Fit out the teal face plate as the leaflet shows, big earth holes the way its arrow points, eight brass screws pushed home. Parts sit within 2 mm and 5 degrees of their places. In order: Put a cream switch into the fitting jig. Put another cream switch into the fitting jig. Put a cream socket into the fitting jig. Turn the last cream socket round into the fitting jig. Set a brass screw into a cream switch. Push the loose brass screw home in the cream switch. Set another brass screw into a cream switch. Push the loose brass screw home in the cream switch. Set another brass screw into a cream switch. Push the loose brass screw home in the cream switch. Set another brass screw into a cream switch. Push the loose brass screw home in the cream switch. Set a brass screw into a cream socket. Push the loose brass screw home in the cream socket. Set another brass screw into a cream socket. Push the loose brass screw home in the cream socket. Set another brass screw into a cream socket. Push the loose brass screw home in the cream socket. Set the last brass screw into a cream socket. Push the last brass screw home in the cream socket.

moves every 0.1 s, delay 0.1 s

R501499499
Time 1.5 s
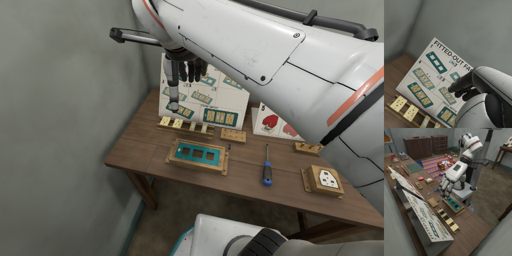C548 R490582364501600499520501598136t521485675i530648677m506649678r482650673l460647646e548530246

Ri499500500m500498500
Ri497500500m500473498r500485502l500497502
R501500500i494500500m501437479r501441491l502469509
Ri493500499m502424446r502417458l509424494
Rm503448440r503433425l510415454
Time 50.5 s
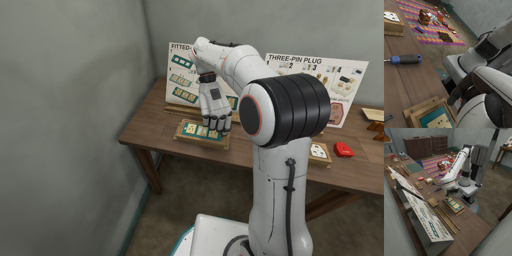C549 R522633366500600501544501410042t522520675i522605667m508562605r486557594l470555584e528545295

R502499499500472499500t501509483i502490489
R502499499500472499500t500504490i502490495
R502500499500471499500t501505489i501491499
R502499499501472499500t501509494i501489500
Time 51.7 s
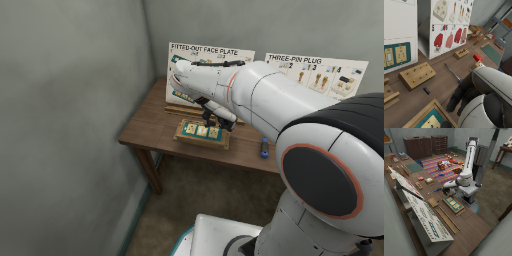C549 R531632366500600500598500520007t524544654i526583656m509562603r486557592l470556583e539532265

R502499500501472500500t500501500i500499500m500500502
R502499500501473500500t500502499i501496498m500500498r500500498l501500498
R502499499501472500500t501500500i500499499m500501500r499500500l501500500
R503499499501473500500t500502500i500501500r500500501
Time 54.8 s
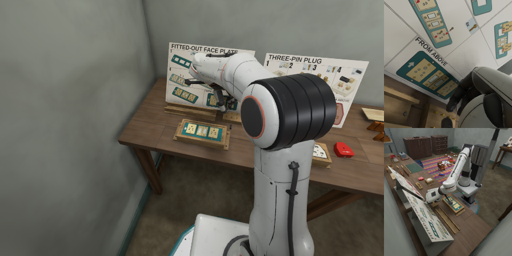C549 R542641400534589468559507580004t524549654i526585657m509562605r486557594l470555584e529544294

R500504500i499500500
R501502499500499499500
hold
R501499499500500500500
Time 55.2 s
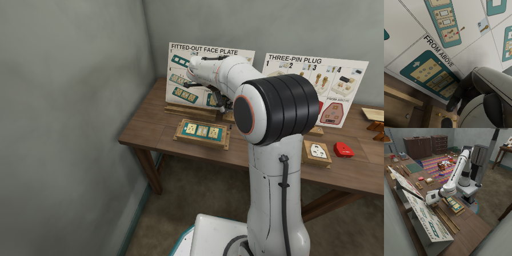C549 R542644400537586466559506580004t524549654i525585657m509562605r486557594l470555584e527547298

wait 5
R501499498
hold
hold
hold
R498501501
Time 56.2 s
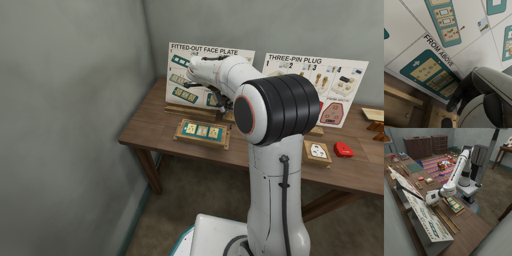C549 R542643400537586466559506580004t524549654i525585657m509562605r486557594l470555584e527547298

R497504503
R497506502
R499506501
R500505500
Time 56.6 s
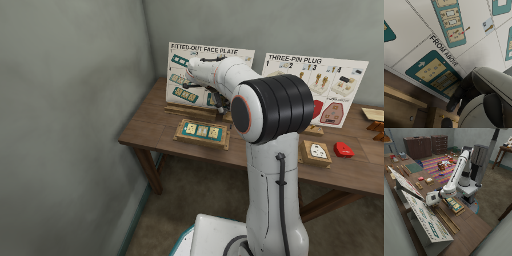C549 R541646401537586466559506580004t524549654i525585657m509562605r486557594l470555584e526548300

R501503499
R501501499
Ri501500500
hold
Rt500505501i501495500
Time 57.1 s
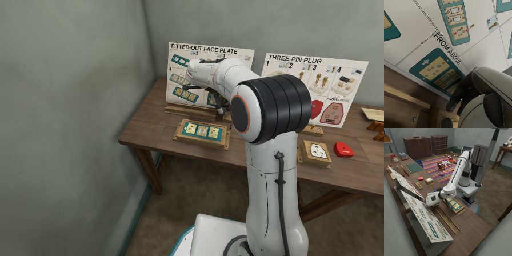C549 R541647401537587467559505580004t524549654i526585657m509562605r486557594l470555584e526548300

hold
Rt500504500i500495500
Rt500504500i500495500
Ri500495500
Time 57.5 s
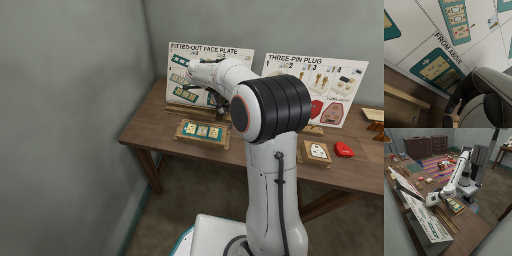C549 R541647401537586466559506580000t524554655i526579657m509562605r486557594l470555584e526548300

Rt500503500i500495500
Rt500504500
Rt500501499i500498499m500500499r500500499l500500499
Rm500500497r500500497l500501498
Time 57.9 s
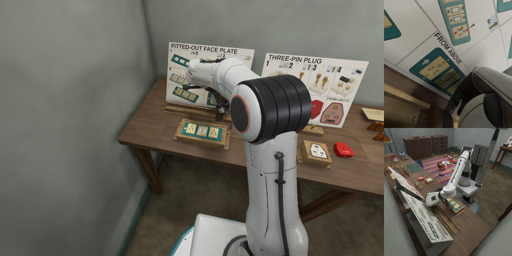C549 R541647401537586466559506580000t524557656i526576658m509562605r486557594l470555584e526548300

Rm500500496r500500496l500501497
Rt501503499i501497499r500501497
Rr500501498l501500498
R500498499
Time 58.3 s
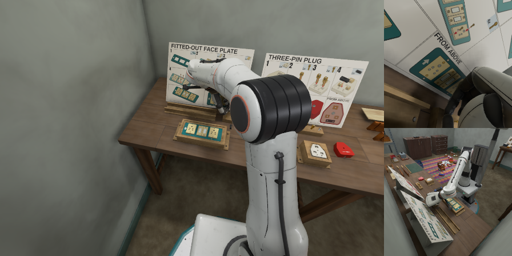C549 R541647401537586466559506580000t524556655i527575657m509562601r486558590l469556581e526548300

R500497499
R501494499
R501491499
R501486499
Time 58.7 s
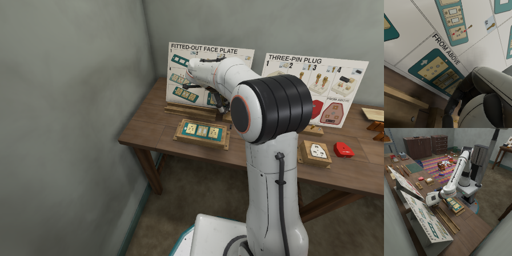C549 R541645401537586466559506580000t524556655i527575658m509562601r486558589l470556581e526548300

R500480498
R493480492500500501500
R482486483
R472494475501500501500
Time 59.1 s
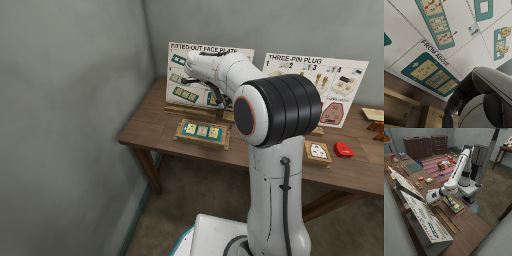C549 R537638398536587467559506580000t524556655i527575658m509562601r486558589l470556581e526545295

R467498471501500501500
R467499470500500501500
R467500471500501502500
R467499471500501502500
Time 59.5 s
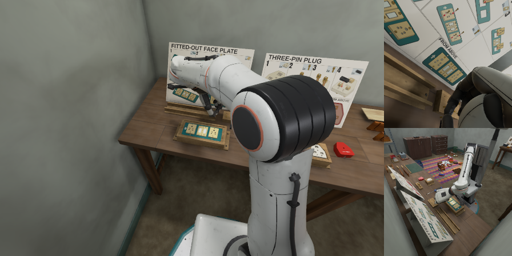C549 R522637386535588469559505581000t524556655i527575658m509562601r486558589l470556581e524541287

R469499472500500502500
R475499477
R480500481
R486502487499501501500
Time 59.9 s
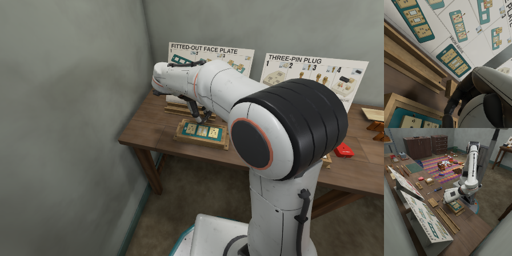C549 R517636376534589470559505581000t524556655i527575658m509562601r486558589l470556581e528538281

R492503493
R498503497
R500502499
hold
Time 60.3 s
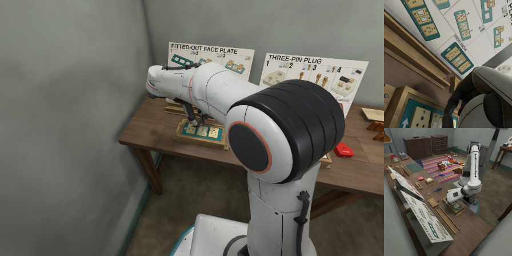C549 R515637374534589469559506580000t524556655i527575658m509562601r486558589l470556581e528538281

hold
R501499499
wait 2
R500500500
R499501500
R499501500
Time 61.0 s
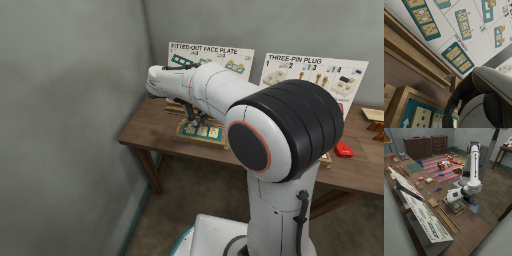C549 R515637374533589468559506580000t524556655i527575658m509562601r486558589l470556581e527538282

R500501500
R501502500
R501502499
R502501499
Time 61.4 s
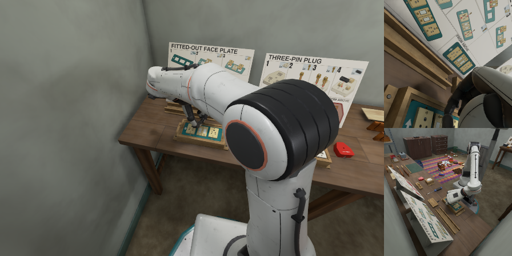C549 R514639374533589468559506580000t524556655i527575658m509562601r486558589l470556581e527539282

R502501499
R502501499
R501502499
R501502499
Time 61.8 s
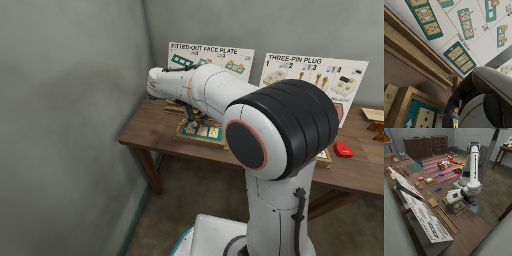C549 R515640374533589468559506580000t524556655i527575658m509562601r486558589l470556581e527539283

hold
R501499499
hold
hold
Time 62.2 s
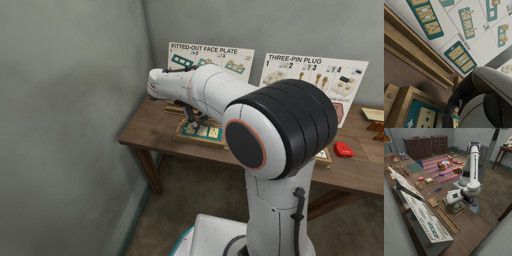C549 R515640374533589468559506580000t524556655i527575658m509562601r486558589l470556581e527539283

R499500499501500501500m500500498r500500498l500500499
R498500499502500502500i500497498m500500497
R498500498503500504500r499501498l500501498
R499501498505500507500m500500498
